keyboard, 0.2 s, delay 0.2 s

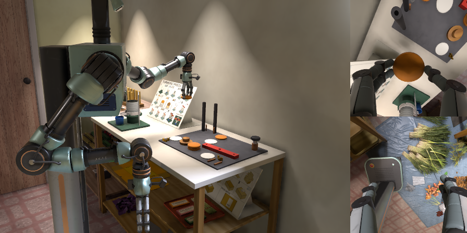R -107 601 894, 1 100 -6, 13 -6 -99, 126, tips 0 -75 146, 12 74 147, -12 74 147. L 73 372 1829, 0 100 1, -41 0 -91, 62, tips 0 41 146, 12 -38 147, -12 -38 147. Base. Camera 1426, 0 27 96, 100 -1 0

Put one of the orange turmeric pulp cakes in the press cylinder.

L> s1 x14 B -16 0 4.7
